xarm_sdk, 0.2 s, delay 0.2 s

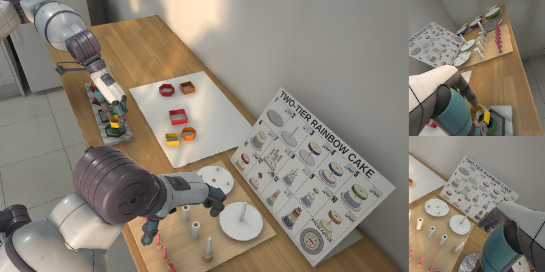R 518 -583 1126, 0 0 -100, 100 0 0, 119, tips 21 -14 152, 30 130 154, 6 130 155. L 582 -31 943, 2 -3 -100, -37 93 -3, 20, tips 21 -30 153, 22 -86 154, 9 -55 79. Base. Camera 339 -887 1711, 42 58 -70, 84 -54 6
right.set_servo_cartesian([517.9, -583.1, 1126.2, 179.9, 0.0, 90.0])
right.set_gripper_position(850)
right.move_thumb(21.3, -13.6, 151.9)
right.move_index(29.9, 129.6, 153.6)
right.move_middle(5.8, 130.3, 154.5)
left.set_servo_cartesian([581.5, -30.8, 942.8, -178.0, 0.2, -158.2])
left.set_gripper_position(142)
left.move_thumb(21.4, -30.1, 153.0)
left.move_index(22.5, -85.7, 154.4)
left.move_middle(8.9, -55.0, 78.8)
base.move(0.0, 0.0, 0.0)

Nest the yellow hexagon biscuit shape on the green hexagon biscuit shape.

right.set_servo_cartesian([518.1, -583.7, 1125.9, 179.9, 0.0, 90.0])
right.move_thumb(21.2, -13.5, 151.9)
right.move_index(30.0, 129.5, 153.6)
left.set_servo_cartesian([575.0, -23.7, 938.8, -178.6, -0.2, -158.7])
left.set_gripper_position(35)
left.move_thumb(21.7, -37.8, 151.9)
left.move_index(23.5, -77.2, 153.4)
left.move_middle(8.9, -55.1, 78.7)
